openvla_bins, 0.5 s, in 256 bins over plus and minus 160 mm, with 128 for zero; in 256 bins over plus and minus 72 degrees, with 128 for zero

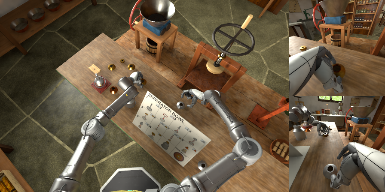R 278 37 1198, -45 56 70, -41 -82 39, 38, tips 13 13 128, 17 88 129, 7 47 80, -11 43 72. L -12 -108 1310, 50 35 79, 4 90 -43, 31, tips 14 -18 122, 16 -83 123, 7 -47 80, -11 -44 72. Base. Camera 1155, 0 -41 -91

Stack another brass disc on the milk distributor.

128 128 128 128 128 128 94 128 128 128 128 128 128 128 128 128 128 128 128 124 126 121 128 128 128 36 130 108 125 132 146 120 128 128 124 128 128 124 128 128 128
